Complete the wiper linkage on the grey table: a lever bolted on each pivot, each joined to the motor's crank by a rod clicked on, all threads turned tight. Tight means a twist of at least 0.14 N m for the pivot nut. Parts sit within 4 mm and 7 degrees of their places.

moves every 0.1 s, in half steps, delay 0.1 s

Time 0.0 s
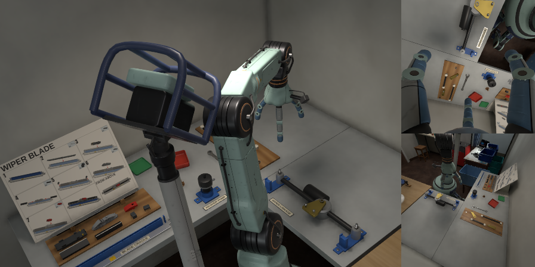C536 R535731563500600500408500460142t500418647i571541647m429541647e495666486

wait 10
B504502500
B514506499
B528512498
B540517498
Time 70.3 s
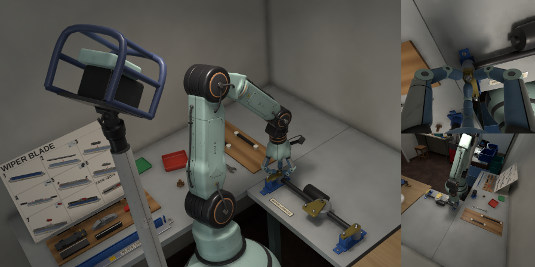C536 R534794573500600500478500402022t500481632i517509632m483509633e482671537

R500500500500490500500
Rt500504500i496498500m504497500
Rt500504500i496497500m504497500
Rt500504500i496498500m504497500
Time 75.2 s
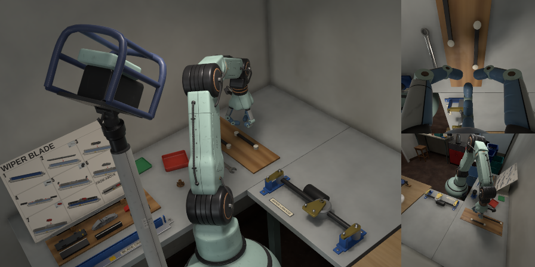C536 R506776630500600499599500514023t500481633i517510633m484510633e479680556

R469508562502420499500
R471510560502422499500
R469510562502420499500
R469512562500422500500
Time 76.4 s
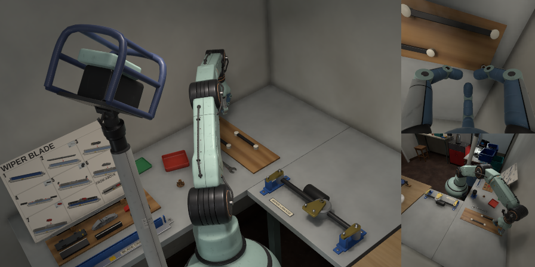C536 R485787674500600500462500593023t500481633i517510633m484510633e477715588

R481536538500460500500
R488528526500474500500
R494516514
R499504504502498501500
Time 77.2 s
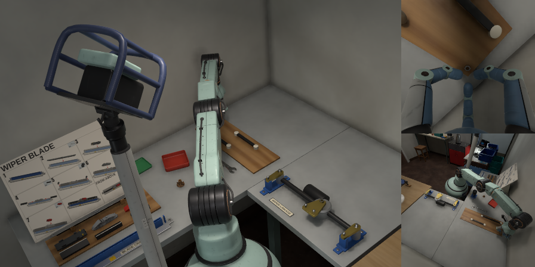C536 R481796683500600500434500575023t500481633i517510633m484510633e477738597

R501528498
R499536498500498500500
R500534500
R500526500
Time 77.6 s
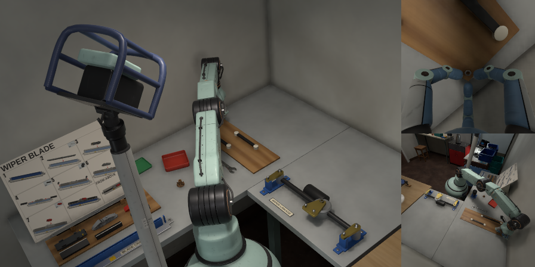C536 R481801683500600500433500574023t500481633i517510633m484510633e476736596

R500520500
R500512500
hold
Rt500505500i496497500m504497500
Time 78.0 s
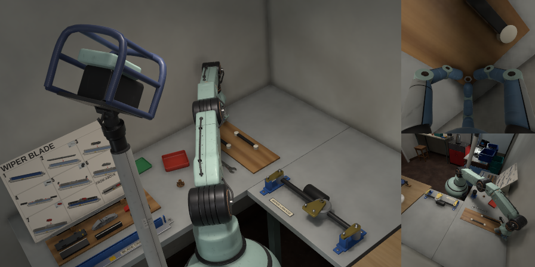C536 R481805683500600500433500574022t500481633i517510633m484510633e476737596

hold
Ri496498500m504497500
Rt500504500i496498500m504498500
Rt500504500i496498500m504498500
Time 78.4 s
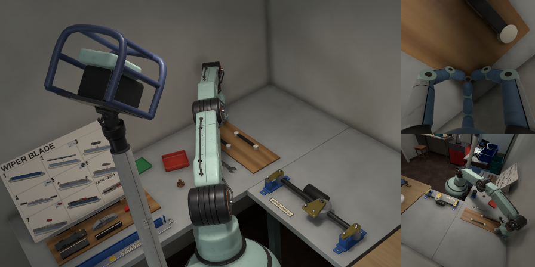C536 R481805683500600500433500574013t500486632i513507632m488507632e476737596

Rt500504500i496498500m504498500
Rt500500499i498499498m502499498
Rt500503497i494497495m506497495
Rt500505495i491495492m509495492
Rt500506496i491495494
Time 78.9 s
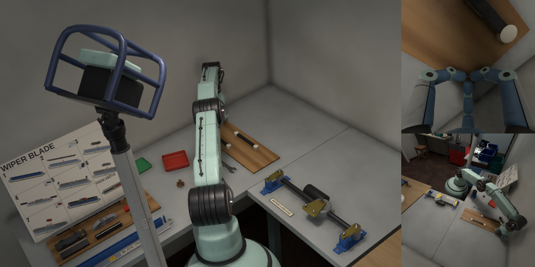C536 R481805683500600500433500574009t500487632i511506632m489506632e476737596

Rm508495495
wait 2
R501482496
R506462490
R516446475502498499500
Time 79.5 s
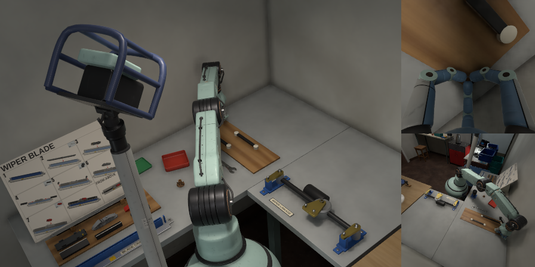C536 R481804682500600500433500574008t500488631i510506632m490505632e476735596

R527442455
R540438433500498500500
R547444415498496501500
R555452404498496499500
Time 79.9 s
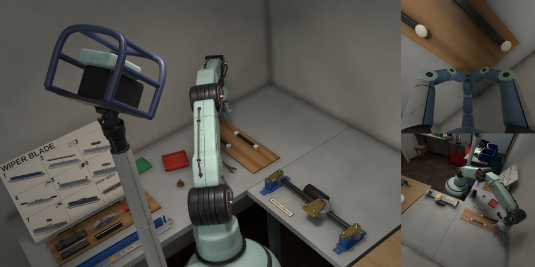C536 R487792673500600501432499573008t500488631i510506632m490505632e477714588

R559460399498494499500
R560466394498494499500
R562472394498494501500
R562476394498494501500
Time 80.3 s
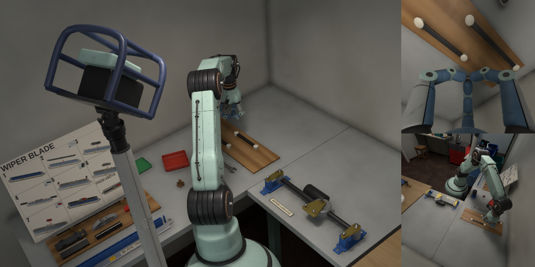C536 R499783650500600501429500570008t500488631i510506632m490505632e479692571

R564480391498494499500
R564482391498494499500
R566484391498494499500
R564488393498492499500
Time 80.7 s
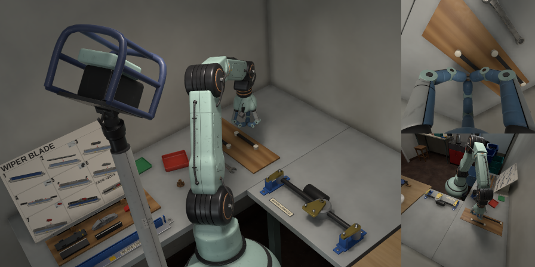C536 R512778626500600501426499567008t500488631i510506632m490505632e480679554

R566490391498492499500
R566492391498494499500
R565492389498494499500
R566494391498492499500
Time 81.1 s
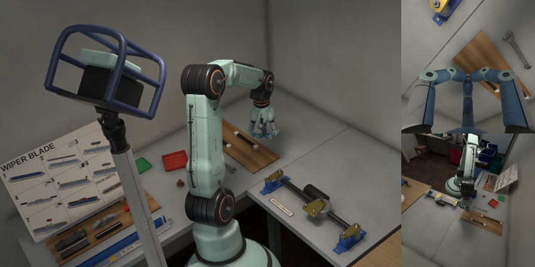C536 R526776602500600501422499563008t500488631i510506632m490505632e479672541

R566496393498492499500
R568498390498494499500
R566500391498494499500
R566502391498492499500
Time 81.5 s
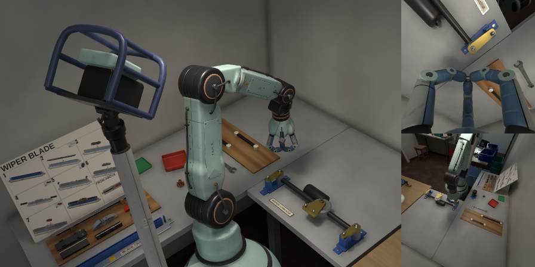C536 R540775578500600501419499559008t500488631i510506632m490505632e479669533

R566502393498492499500
R568506390496494499500
R567508388496494499500
R568508390498494499500
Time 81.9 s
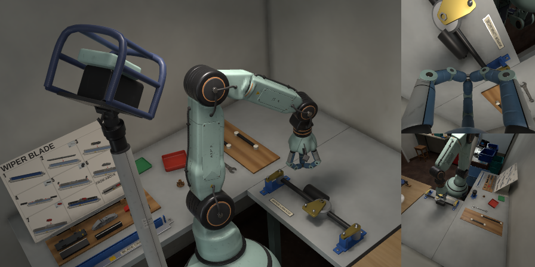C536 R553776553500600501416499554008t500488631i510506632m490505632e483669530

R568510390498494499500
R567514388498494499500
R568516390498494499500t500505497i492495494m509495493
R563518396498494499500
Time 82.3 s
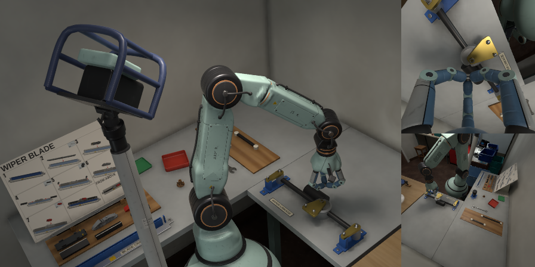C536 R567778529500600501414499551008t500488631i510506632m490505632e494670526

R559522403498496499500
R550522418498498499500
R542522435498498499500
R532520450498498499500
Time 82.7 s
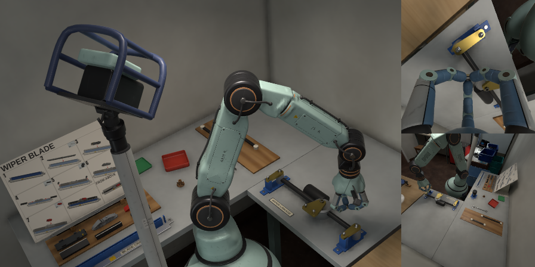C536 R579783509500600501412499548008t500488632i511506632m490505632e507672520

R522516465
R510508483
hold
hold
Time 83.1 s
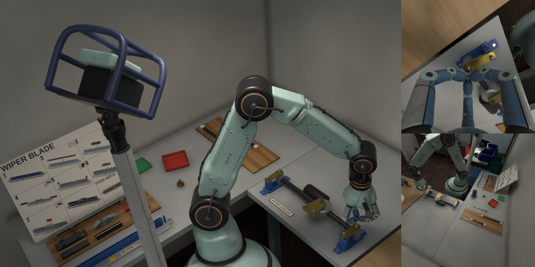C536 R584786501500600500412500547008t500488632i511506632m490505632e513675516

hold
R501514502
R499526502
R499528502
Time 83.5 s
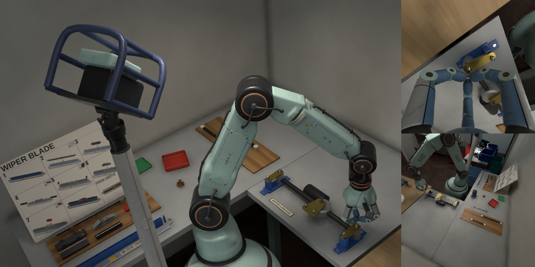C536 R584787501500600500412500547008t500488632i511506632m490505632e514675516

R498524501
R500520500
R500514500500508500500
R500508500500548500500
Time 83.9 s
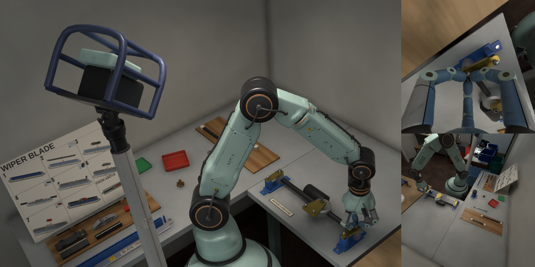C536 R583792501500600500412500547008t500488632i511506632m490505632e517676516

R500502500502588499500
R500502500502608499500
R500502500501610502500
R500502500501610502500
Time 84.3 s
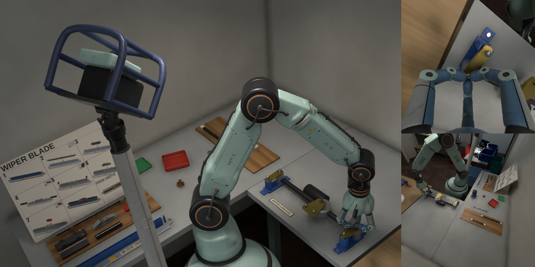C536 R583793501501600500450500587008t500488632i511506632m490505631e517676516

R499502498500610500500
R499502498500608500500
R498502501502608501500
R498502501502610501500
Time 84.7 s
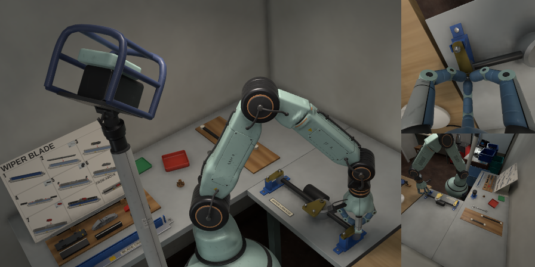C536 R583793501501600500530500595008t500488632i511506632m490505631e517676516

R498502501500610500500
R498502501500610500500
R498502501502610501500
R498502501502608501500
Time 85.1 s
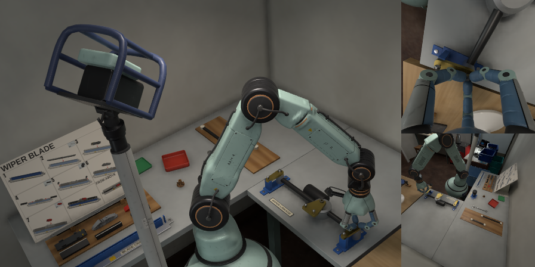C536 R583793501501600500591499541008t500488632i511506632m490505631e517676516

R498502501500610500500
R498502501500610500500
R498502501502608501500
R499502502502610501500
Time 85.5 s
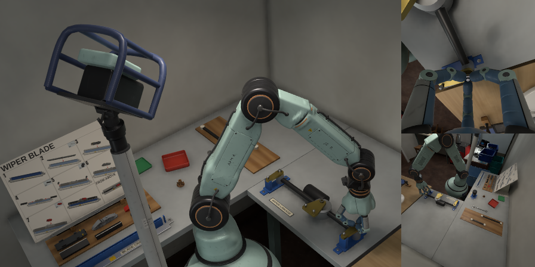C536 R583793501501600500592499460008t500488632i511506632m490505631e517676516

R499502502500610500500
R501502502500608500500
R501502502502608499500
R501502502502610499500
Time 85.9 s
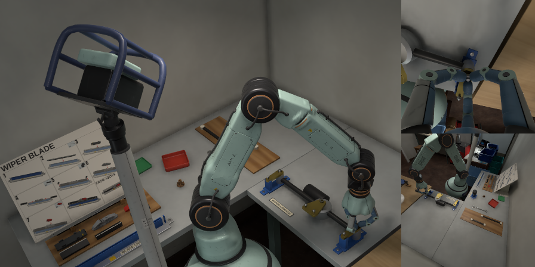C536 R583793501500600500532500405008t500488632i511506632m490505631e517677516

R501502502501610502500
R501502502501608502500
R501502502500608500500
R500502500500608500500
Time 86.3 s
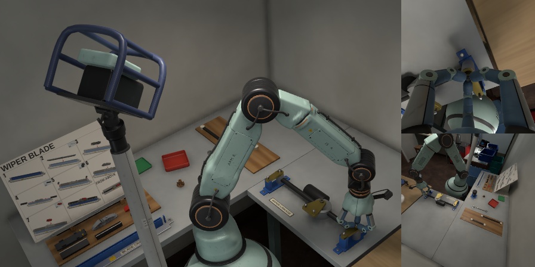C536 R583793501500600500450500413008t500488632i511506632m490505631e517677516

R500502500500608500500
R500502500502610499500
R500502500502602499500t500505497i493496495m507496495
R500502500501564502500t500502499i498499499m502498499
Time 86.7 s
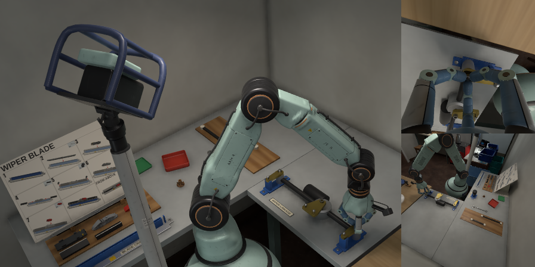C536 R583793501501600500403501477008t500488632i511506632m490505631e517676516

R500502500501522502500t500499500i501501500m499501500
R500502500500504500500t500497500i503502500m497502500
Rt500496500i503502500m496502500
hold
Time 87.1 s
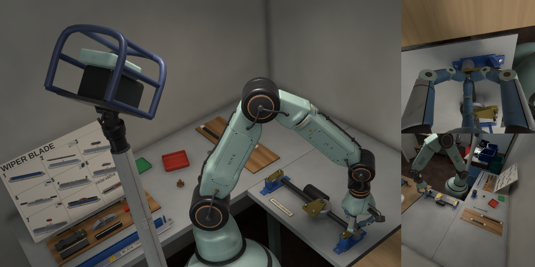C536 R583794501500600500400500507011t500486632i512506632m488506632e517677516

Ri502501500m498501500
R500500500500492500500t500499500i502501500m499501500
R500500500500452500500t500499501i501501501m499501501
R502500499500408500500i501501501m499501501
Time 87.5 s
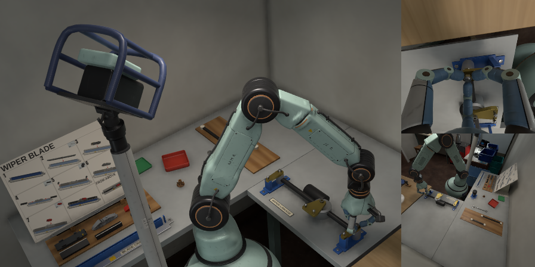C536 R583794501500600500400500504017t500483632i515508632m485508632e517677516

R502498499498388499500m499501501
R500498500498388499500
R498500501500386500500
R500500500500384500500
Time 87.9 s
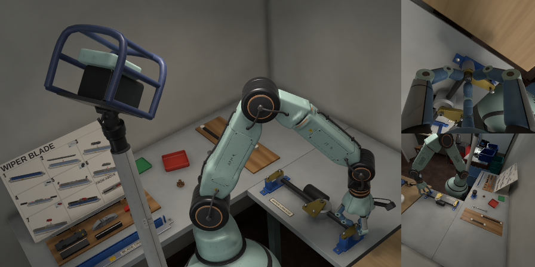C536 R583794501501600500425500433019t500482633i515509633m485509632e517677516

R500500500500386500500
R500500500500386500500
R500500500500386500500
R500500500499386498500
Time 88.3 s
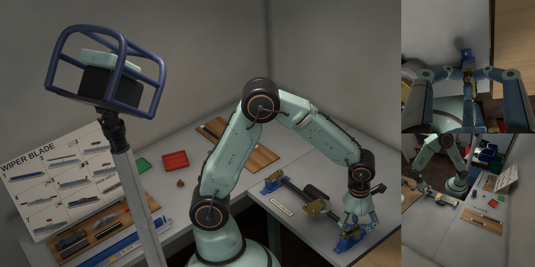C536 R583794501500600500503500400019t500482633i515509633m485509633e517677516

R500500500499386498500
R500500500498386501500
R500500500498384501500
R500500500500384500500
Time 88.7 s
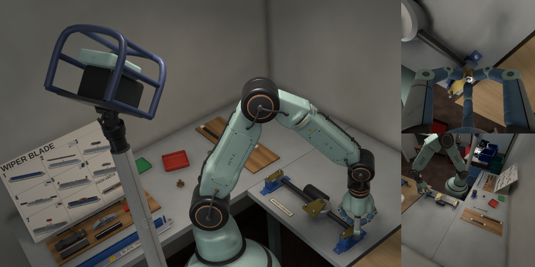C536 R583794501500600500578500438019t500482633i515509633m485509633e517677516

R500500500500386500500
R500500500500386500500
R500500500500386500500
R500500500499384498500
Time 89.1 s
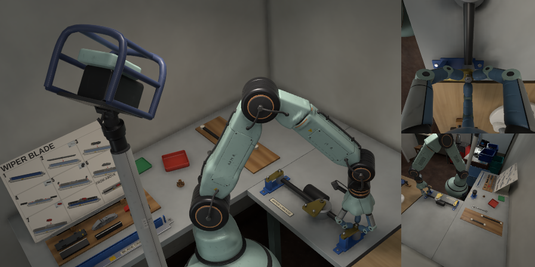C536 R583794501500600500598500520019t500482633i515509633m485509633e517677516

R500500500498386499500
R500500500498388501500
R500500500500386500500
R500500500500386500500
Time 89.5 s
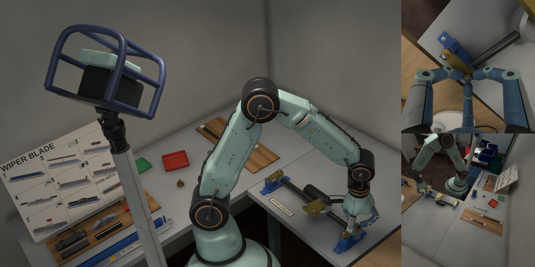C536 R583794501500600500547500588019t500482633i515509633m485509633e517677516

R500500500498386499500
R500500500499394498500t500505500i496498500m504498500
R500500500500432500500
Rt500505500i496498500m504498500
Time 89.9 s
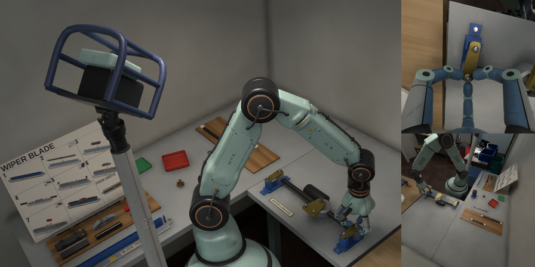C536 R583794501500600500464500593018t500483633i515509633m485508633e517677516

Rt500505500i496497500m504497500
R500500500500510500500t500499500i496497500m504497500
R500500500500548500500t500501499i499499499m501499499
R500502500500590500500t500504497i495498496m505497496
